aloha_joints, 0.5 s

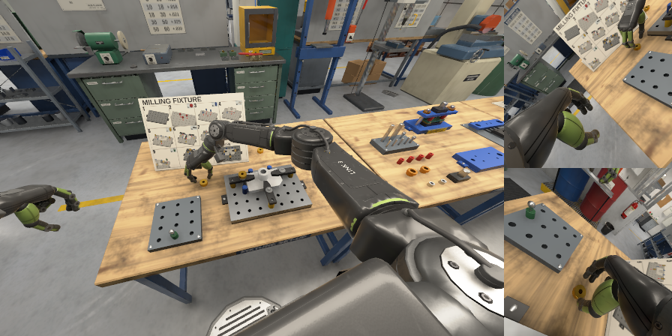R joints 79 17 -91 55 112 -54 -52, 587 -22 50, 0 -1 -100, 18 98 -1, 39, tips 15 20 124, 24 74 125, 6 74 125, -10 40 66, -21 39 59. L joints 99 76 -100 106 88 -51 7, 490 334 161, -1 0 -100, -90 43 1, 39, tips 15 -20 124, 24 -74 125, 6 -74 125, -10 -40 66, -21 -39 59. Torso joints 462. Base. Head -23 46. Camera 99 -29 572, 64 -27 -72, -39 -92 0
[1.721, 1.319, -1.752, 1.856, 1.527, -0.889, 0.121, 0.41, 0.015, -0.020, 0.124, 0.024, -0.074, 0.125, 0.006, -0.074, 0.125, -0.010, -0.040, 0.066, -0.021, -0.039, 0.059, 1.372, 0.300, -1.586, 0.968, 1.953, -0.946, -0.916, 0.41, 0.015, 0.020, 0.124, 0.024, 0.074, 0.125, 0.006, 0.074, 0.125, -0.010, 0.040, 0.066, -0.021, 0.039, 0.059, 0.462, 0.000, 0.000, 0.000, -0.401, 0.804]

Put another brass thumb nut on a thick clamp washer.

[1.720, 1.319, -1.752, 1.855, 1.528, -0.888, 0.119, 0.41, 0.015, -0.020, 0.124, 0.024, -0.074, 0.125, 0.006, -0.075, 0.125, -0.010, -0.040, 0.066, -0.021, -0.039, 0.059, 1.361, 0.289, -1.582, 0.947, 1.952, -0.947, -0.930, 0.41, 0.015, 0.019, 0.124, 0.024, 0.074, 0.126, 0.006, 0.074, 0.125, -0.010, 0.040, 0.067, -0.021, 0.039, 0.059, 0.462, 0.000, 0.000, 0.000, -0.400, 0.804]
